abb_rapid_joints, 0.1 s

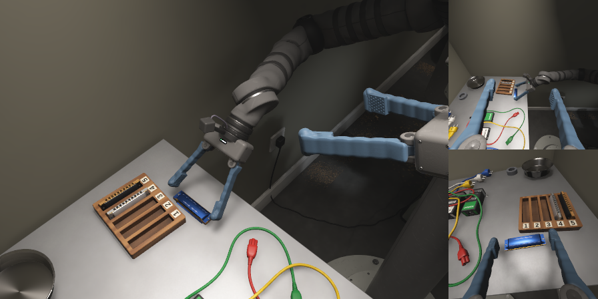R joints 50 34 -63 106 -156 62 7, 612 -13 39, 56 52 -64, 68 -73 0, 114. L joints 64 59 -15 143 -116 91 -4, 404 144 415, 60 -67 -44, -78 -61 -13, 124. Camera 581 521 805, -4 -66 -75, -100 7 -1
T_ROB_R: MoveAbsJ [49.5,33.8,-63.3,106.2,-155.9,61.7,6.8], vmax, fine, tool0;
T_ROB_R: g_MoveTo 113.9;
T_ROB_L: MoveAbsJ [63.6,59.4,-14.8,143.1,-115.8,91.1,-4.3], vmax, fine, tool0;
T_ROB_L: g_MoveTo 124.0;

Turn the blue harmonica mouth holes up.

T_ROB_R: MoveAbsJ [48.0,33.5,-63.4,105.1,-156.6,59.8,6.8], vmax, fine, tool0;
